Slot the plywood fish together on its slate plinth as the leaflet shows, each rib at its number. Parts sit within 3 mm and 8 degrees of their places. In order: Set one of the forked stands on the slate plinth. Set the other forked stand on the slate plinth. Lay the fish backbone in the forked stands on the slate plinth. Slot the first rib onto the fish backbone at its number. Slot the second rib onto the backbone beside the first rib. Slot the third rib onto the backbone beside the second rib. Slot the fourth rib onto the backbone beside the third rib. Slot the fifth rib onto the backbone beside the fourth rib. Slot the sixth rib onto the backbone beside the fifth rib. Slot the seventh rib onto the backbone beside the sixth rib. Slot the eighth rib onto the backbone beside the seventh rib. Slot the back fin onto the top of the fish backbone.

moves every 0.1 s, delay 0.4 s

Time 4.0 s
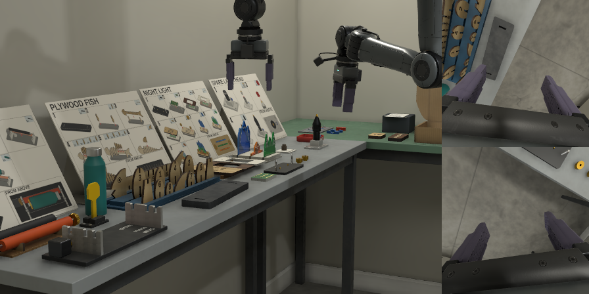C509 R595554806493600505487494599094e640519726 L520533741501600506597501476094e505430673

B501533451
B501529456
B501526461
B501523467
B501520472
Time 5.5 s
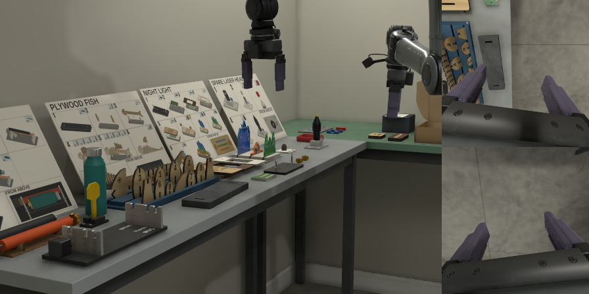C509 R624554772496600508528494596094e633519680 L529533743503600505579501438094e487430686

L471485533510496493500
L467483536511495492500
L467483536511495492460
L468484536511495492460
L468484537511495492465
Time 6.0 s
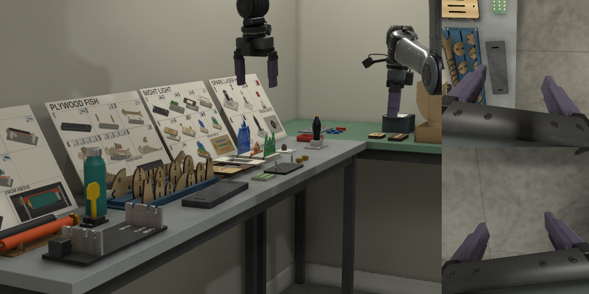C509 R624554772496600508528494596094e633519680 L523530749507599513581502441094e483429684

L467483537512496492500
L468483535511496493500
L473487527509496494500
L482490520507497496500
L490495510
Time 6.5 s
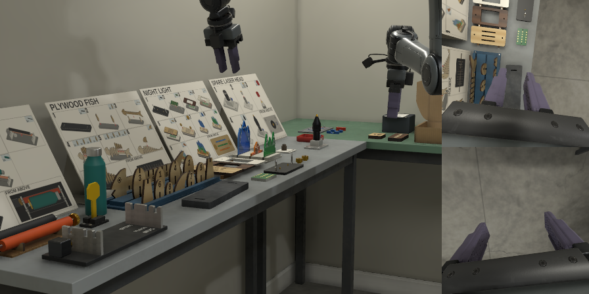C509 R624554772496600508528494596094e633519680 L505521769519592533586501449024e475431677

L498499504501500499500
hold
hold
hold
R500502500 L500502500
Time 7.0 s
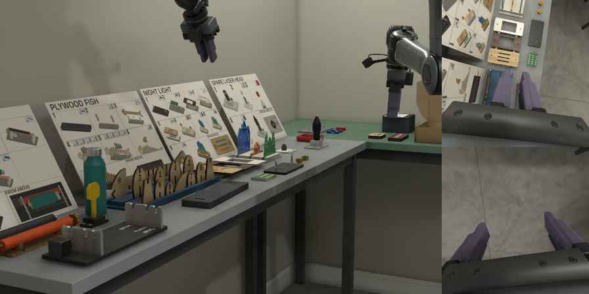C509 R624554772496600508528494596094e633519680 L492514782525584548589500454018e473434676

R500506500e500506500 L500506500e499504499
R500511500e500512500 L500511499e499510499
R500515500e500517500 L500515499e499515499
R500518500e500519500 L500518500e500518500
R500522500e500520499 L500522500e500521500
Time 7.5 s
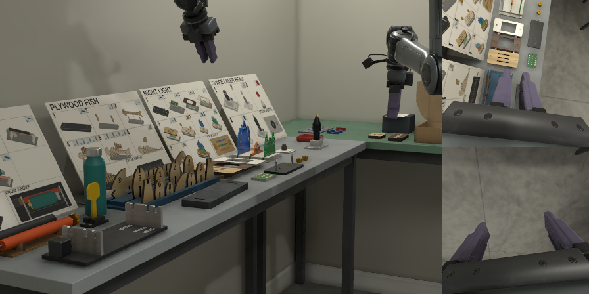C509 R624554772496600508528494596094e633519680 L492515782525584548589500454018e473434676

R500526500e499520499 L500526500e500524500
R500525500e499520499 L500525501e500523500
R500521500e500520500 L500521501e500521500
R500519500e500520500 L500518501e499519500
R500520500e500520500 L500520500e499520499
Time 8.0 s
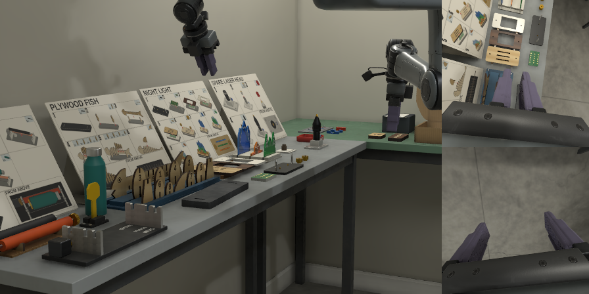C509 R624565772496600508528494596094e633528680 L492525782525584548589500454018e473443676

R500519500e500520500 L500519499e499519499
R500520500e500520500 L500520500e499519499
R500519500e500520500 L500519501e500519500
R500519500e501520500 L500519500e500520500
R500520500e500520500 L500520500e499520499
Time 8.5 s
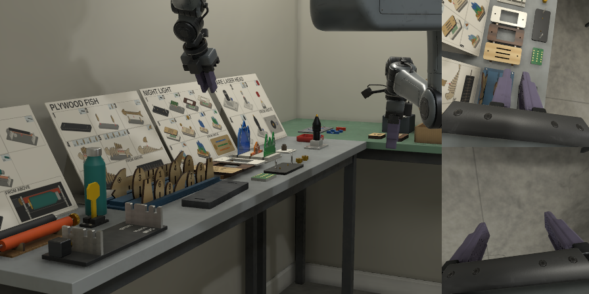C509 R624577772496600508528494596094e632539680 L492537782525584548589500454018e474455676

R500520500e500520500 L500520500e499520499
R500519500e500520500 L500519500e499519500
R500520500e500520500 L500520500e500520500
R500520500e500520500 L500520500e500520500
R500520500e500520500 L500520500e500520500
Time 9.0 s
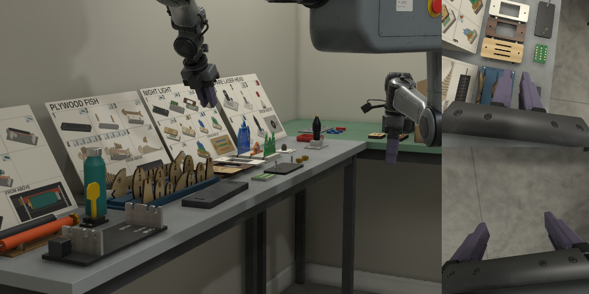C509 R624588772496600508528494596094e632550680 L492548782525584548589500454018e473466676

R500520500e500520500 L500520500e500520500
R500521500e500520500 L500521500e500521500
R500519500e500520500 L500519500e499519499
R500519500e500520500 L500519500e499519500
R500520500e500520500 L500520500e500520500
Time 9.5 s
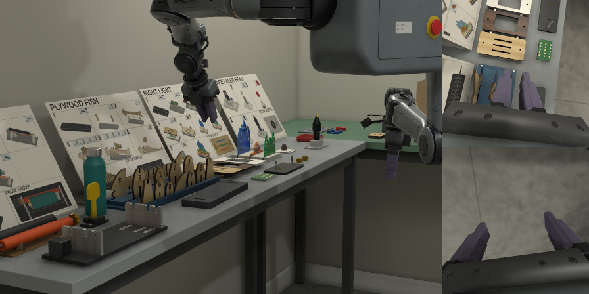C509 R624599772496600508528494596094e632561680 L492559782525584548589500454018e474477676

R500520500e500520500 L500521500e500521500
R500520500e500520500 L500520500e500520500
R500519500e500520500 L500519500e500519500
R500519500e501520500 L500518500e499519499
R500517500e501520501 L500516500e499518499
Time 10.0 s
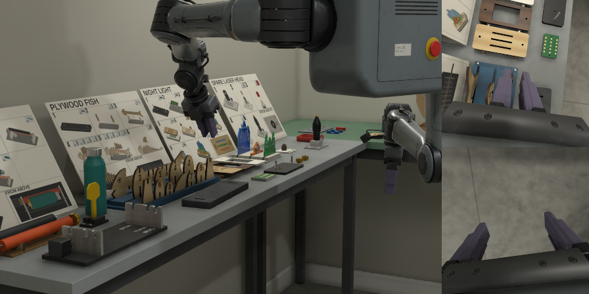C509 R624610772496600508528494596094e632572680 L492570782525584548589500454018e473488676

R500512500e501519501 L500513500e499515499
R500507500e501512501 L500508500e499509499
L500504500
hold
hold
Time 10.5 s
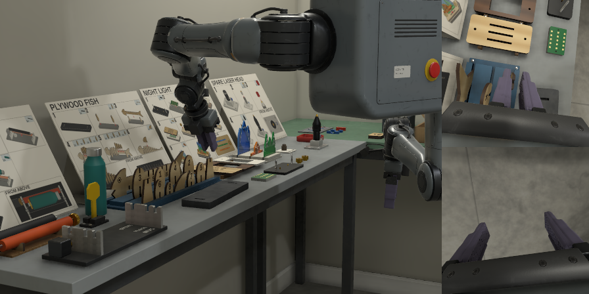C509 R624620772496600508528494596094e633583680 L492580782525584548589500454018e473498676

L500501500
R500501500
L500502500
L500512500
L500523500
L500523499
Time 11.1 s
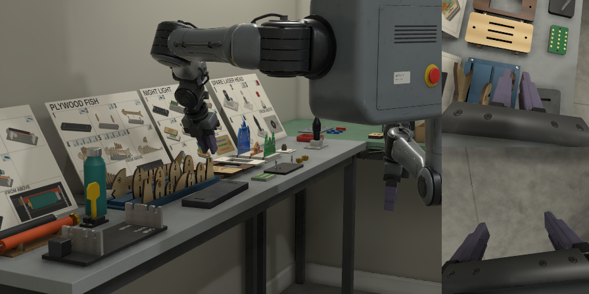C509 R624621772496600508528494596094e633586680 L492581782525584548589500454018e473501676

L500516499
L499508500
hold
hold
L500500500500500500482
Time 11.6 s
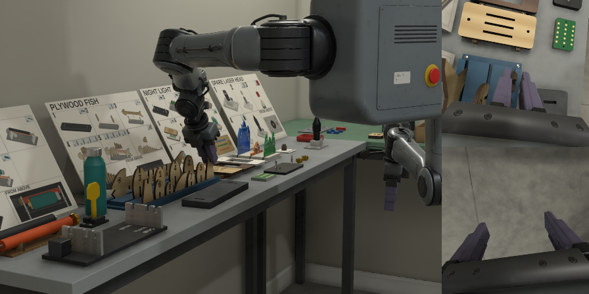C509 R624621772496600508528494596094e633586680 L492590782525584547589500454018e474505677

hold
hold
hold
hold
hold
hold
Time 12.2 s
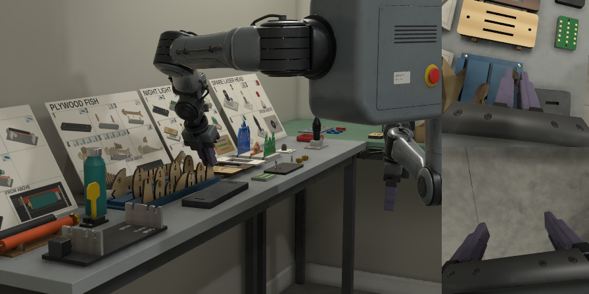C509 R624621772496600508528494596094e633586680 L492591782525584548589500454006e475506677

hold
L501484499500498500500
L501469499500495500500
L504466496500487500500
L507473493500478500500
L508484491500472500500
L508494490500470500500
L509499490500469500500
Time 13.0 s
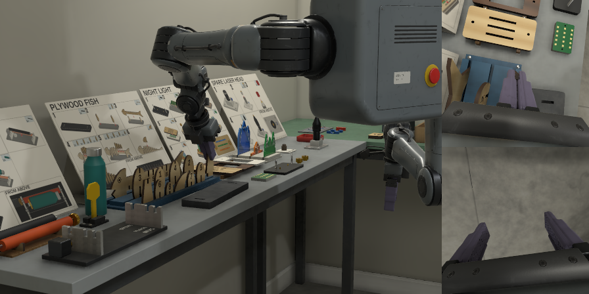C509 R624621772496600508528494596094e633586680 L492584782523584549590500457006e473502676

L509501489500469500500
L509501488500470500500
L508501488499469500500
L509500488499469500500
L510500487500469500500e530500523
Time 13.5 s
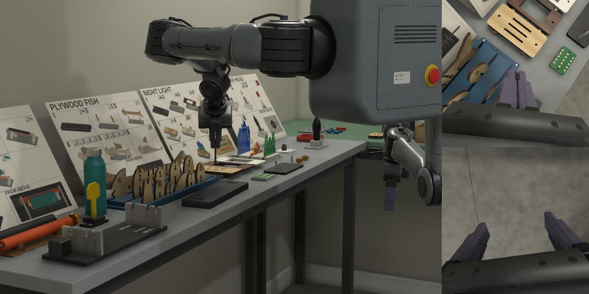C509 R624621772496600508528494596094e633586680 L496576777497584554600500507006e470499673

L509501486500469500500e536488524
L509501486499469501500e543483524
L509500486499470501500e544483521
L509502487499473500500e539489516
L505509492499482500500e528496510
